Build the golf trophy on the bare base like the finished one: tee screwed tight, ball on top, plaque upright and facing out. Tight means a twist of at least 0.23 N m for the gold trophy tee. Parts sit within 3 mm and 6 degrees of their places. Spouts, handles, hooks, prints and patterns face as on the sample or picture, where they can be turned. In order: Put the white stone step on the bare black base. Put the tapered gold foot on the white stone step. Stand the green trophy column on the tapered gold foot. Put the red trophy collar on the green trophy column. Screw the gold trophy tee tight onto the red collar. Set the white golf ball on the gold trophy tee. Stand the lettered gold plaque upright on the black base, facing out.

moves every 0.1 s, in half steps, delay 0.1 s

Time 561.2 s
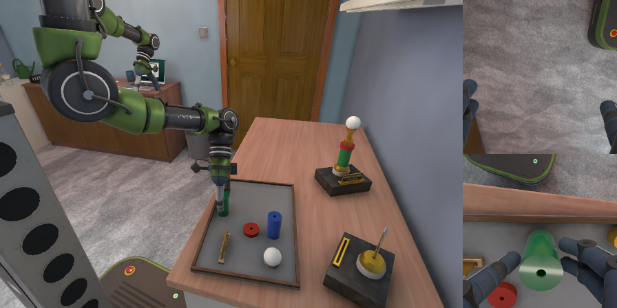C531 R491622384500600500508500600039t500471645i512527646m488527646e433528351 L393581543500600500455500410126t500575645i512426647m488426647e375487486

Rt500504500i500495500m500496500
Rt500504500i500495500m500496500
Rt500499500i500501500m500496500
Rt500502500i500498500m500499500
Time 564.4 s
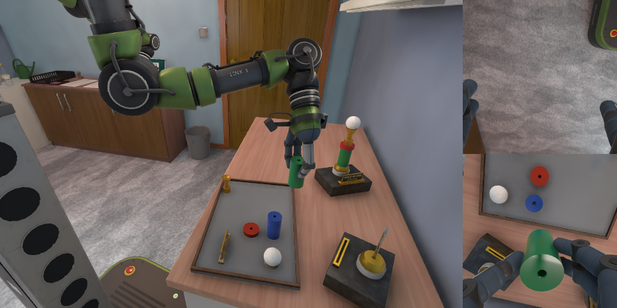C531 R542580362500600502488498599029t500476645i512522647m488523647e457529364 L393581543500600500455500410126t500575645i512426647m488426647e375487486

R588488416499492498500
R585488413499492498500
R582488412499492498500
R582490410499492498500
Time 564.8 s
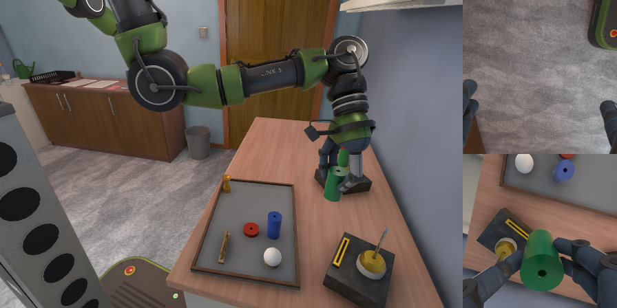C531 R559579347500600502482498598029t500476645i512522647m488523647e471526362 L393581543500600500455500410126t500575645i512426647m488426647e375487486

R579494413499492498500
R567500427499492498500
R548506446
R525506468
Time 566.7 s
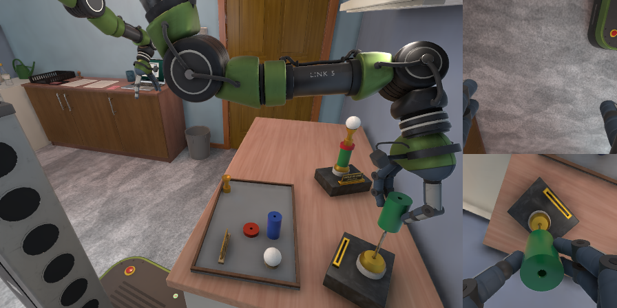C531 R574581330500600502477498597029t500476645i512522647m488523647e485521357 L394581543500600500455500410126t500575645i512426647m488426647e375487486

R499544498
R497566499
R497582499t500508498i500492498m500492498
R497586499t500509497i500491497
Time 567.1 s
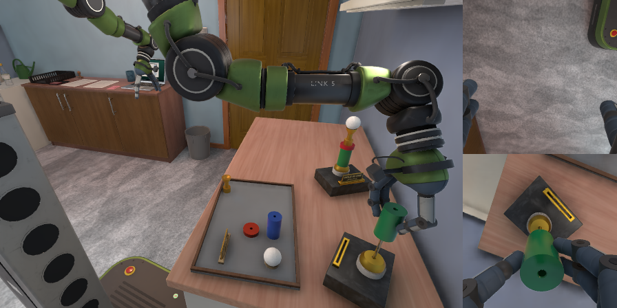C531 R575591330499600502477498597029t500476645i512522647m488523647e487521357 L394581543500600500455500410126t500575645i512426647m488426647e375487486

R497574499t500510497m500491497
R496556499
R497532499
R496516499t500507498i500493498m500493498
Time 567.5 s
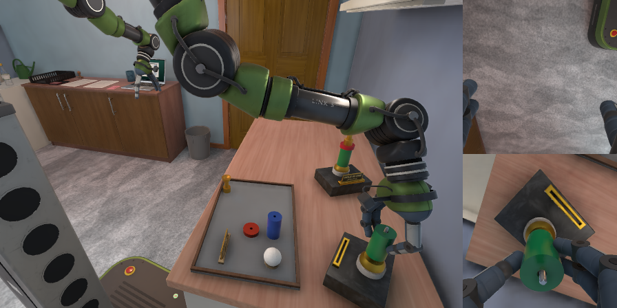C531 R575604330499600502477498597029t500476645i512522647m488523646e490519357 L394581543500600500455500410126t500575645i512426647m488426647e375487486

Rt500503499i500498499m500498499
Rt500499500i500501500m500501500
Rt500498500i500502500m500502500
Rt500497500i500503500m500503500
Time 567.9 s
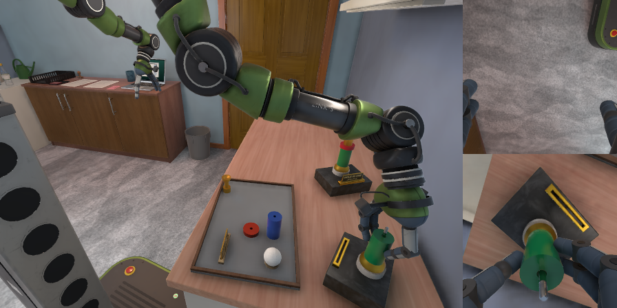C531 R574605330500600502477498597032t500475645i512524647m488524646e490519357 L394581543500600500455500410126t500575645i512426647m488426647e375487486

Rt500496500i500504500m500504500
Rt500495500i500506500m500505500
Rt500497500
Ri500503500
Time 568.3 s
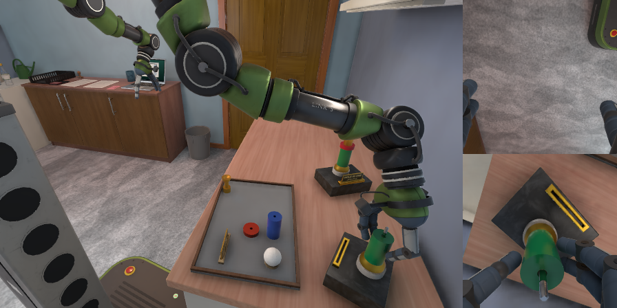C531 R574605330500600502477498597041t500470645i512528647m488529647e490519356 L394581543500600500455500410126t500575645i512426647m488426647e375487486

hold
hold
Rt500499500
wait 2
R488482502500498500500t500496500i500504500m500504500
R472470503
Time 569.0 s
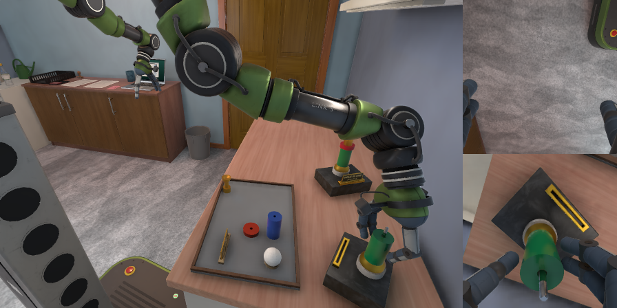C531 R574604330500600502477498597045t500468645i512531647m488531647e489519357 L394581543500600500455500410126t500575645i512426647m488426647e375487486

R438474510
R408488514500496500500
R386500519
R381506523500494500500
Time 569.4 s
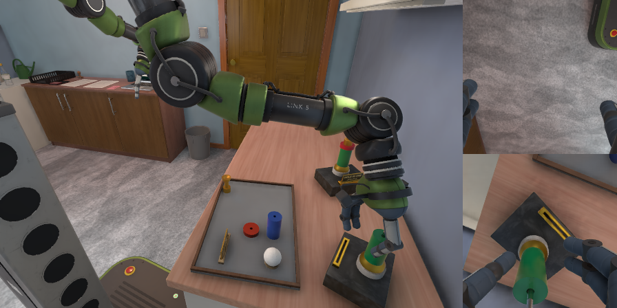C531 R560601332500600502475498597051t500465645i512534647m488534647e472526359 L394581543500600500455500410126t500575645i512426647m488426647e375487486

R381510529
R385512536500496500500
R389514547500496500500
R394514556500496500500
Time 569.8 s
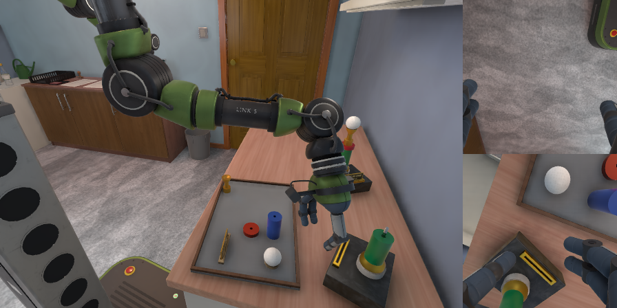C531 R540603339500600501472499596051t500465645i512534647m488534647e451530362 L393581543500600500455500410126t500575645i512426647m488426647e375487486

R399512565500496500500
R406512571498494501500
R412518578
R419526580500496500500
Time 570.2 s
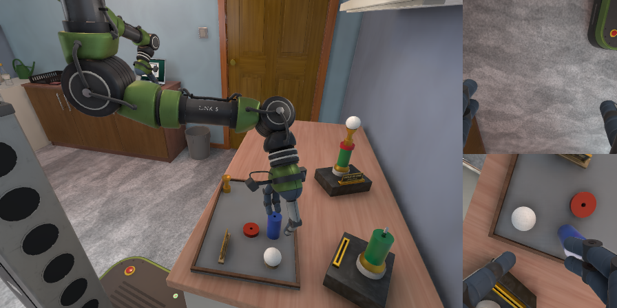C531 R522606352500600500470500595051t500465645i512534647m488534647e434529361 L393581543500600500455500410126t500575645i512426647m488426647e375487486

R429546572501496502500
R440566560501496502500
R460572539503496501500
R479564520502496499500
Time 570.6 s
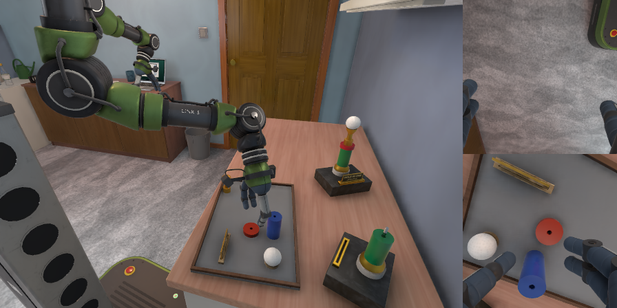C531 R511616364500600500467500594051t500465645i512534647m488534647e429528357 L393581543500600500455500410126t500575645i512426647m488426647e375487486

R492540507
hold
hold
hold
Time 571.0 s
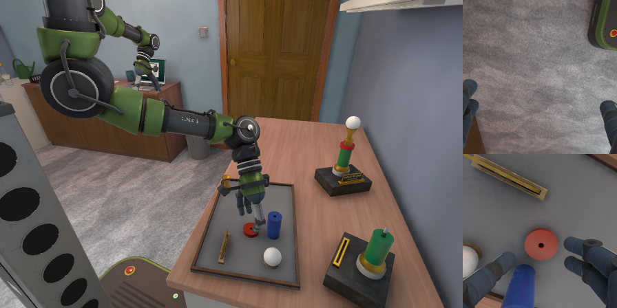C531 R510621365500600500466500594051t500465645i512534647m488534647e430528357 L393581543500600500455500410126t500575645i512426647m488426647e375487486

hold
hold
R501500497
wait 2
R502500499
hold
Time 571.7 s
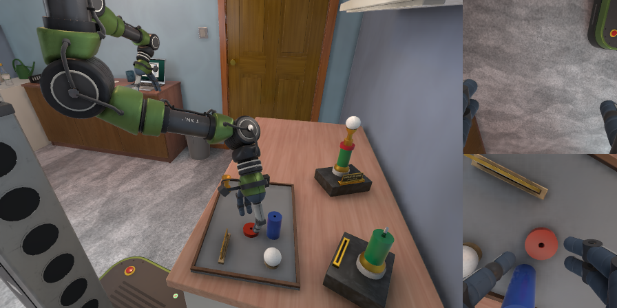C531 R511621365500600500466500594051t500465645i512534647m488534647e431528357 L393581543500600500455500410126t500575645i512426647m488426647e375487486

hold
hold
R500524500
R501546502500502500500
R501552502
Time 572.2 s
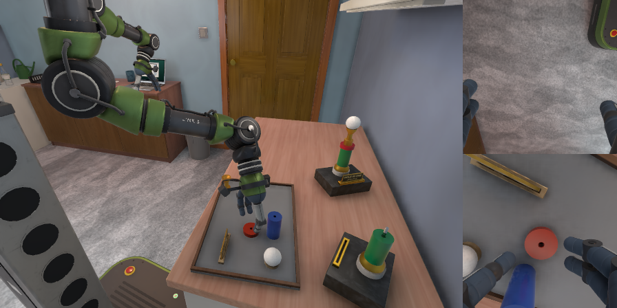C531 R511624365500600500466500594051t500465645i512534647m488534647e433528358 L393581543500600500455500410126t500575645i512426647m488426647e375487486

R502538499
R499522498
hold
hold
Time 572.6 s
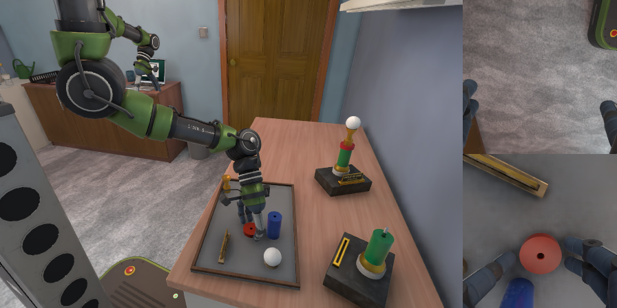C531 R511630365500600500467500594051t500465645i512534647m488534647e436529359 L393581543500600500455500410126t500575645i512426647m488426647e375487486

Rt500504500i500496500m500496500
Rt500505500i500495500m500495500
Ri500495500m500495500
Rt500504500i500495500m500495500
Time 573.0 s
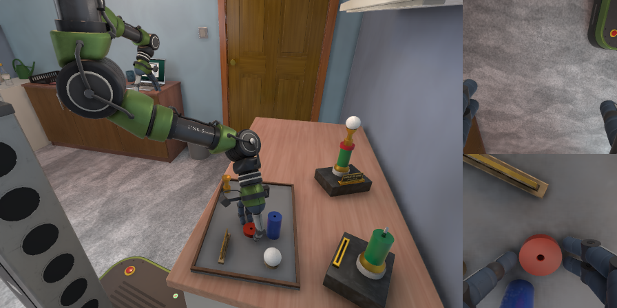C531 R511631365500600500467500594045t500469645i512531647m488530647e436529359 L393581543500600500455500410126t500575645i512426647m488426647e375487486

Rt500504500i500494500m500495500
Rt500501500m500499500
Ri500499500
Rt500504499i500498499m500497499
Rt500508498i500495498m500494498
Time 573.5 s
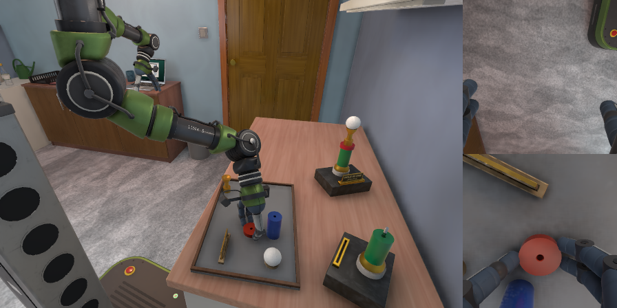C531 R511631365500600500467500594038t500471645i512526647m488527646e436529359 L393581543500600500455500410126t500575645i512426647m488426647e375487486

Rt500507499i500495499m500495499
hold
Rt500506499
Ri500495499m500495499
Rm500494499
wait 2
R499480498t500507499
R499458498
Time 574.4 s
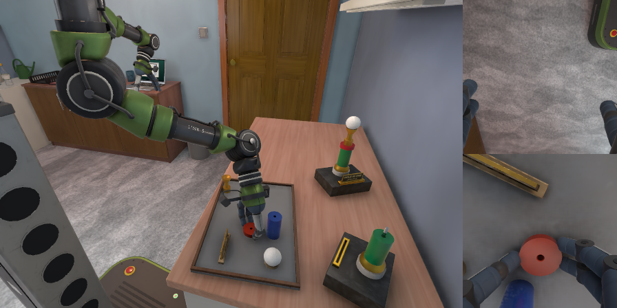C531 R511630365500600500467500594038t500472645i512526647m488527647e435529359 L393581543500600500455500410126t500575645i512426647m488426647e375487486

R499426498t500507498i500494498
R501402497
R501386497t500508498m500493499
R507382496i500493498
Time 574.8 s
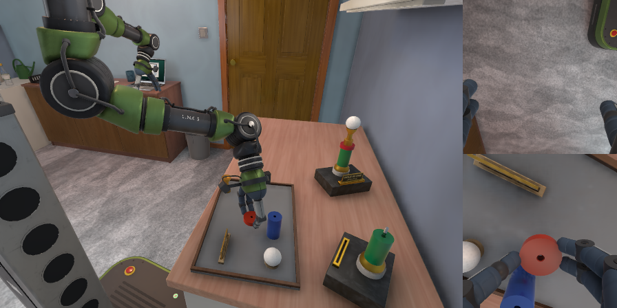C531 R511614365500600500467500594038t500472645i512526646m488527647e428528357 L393581543500600500455500410126t500575645i512426647m488426647e375487486

R521384487m500493498
R541392476
R564412464
R584432453
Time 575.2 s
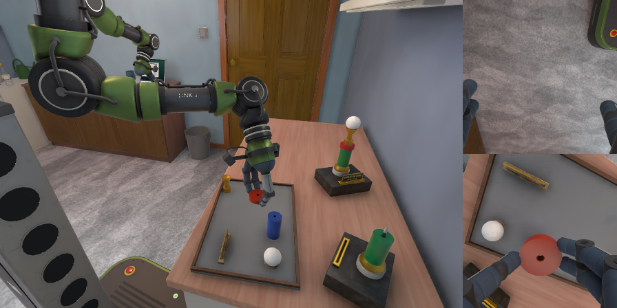C531 R518595362500600500467500594038t500472645i512526646m488527646e428528358 L393581543500600500455500410126t500575645i512426647m488426647e375487486

R596454445
R603466441
R604474440
R604474440
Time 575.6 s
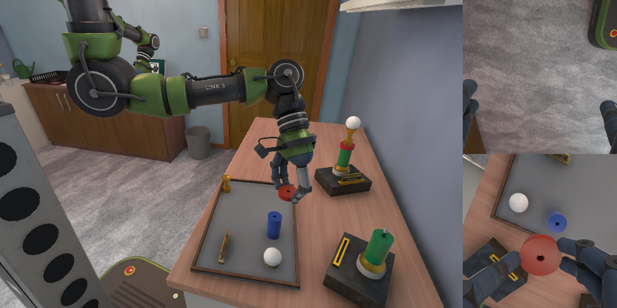C531 R536588352499600500467499594038t500472645i512526646m488527646e444530362 L393581543500600500455500410126t500575645i512426647m488426647e375487486

R603474441
R603474441
R604474440
R604478440
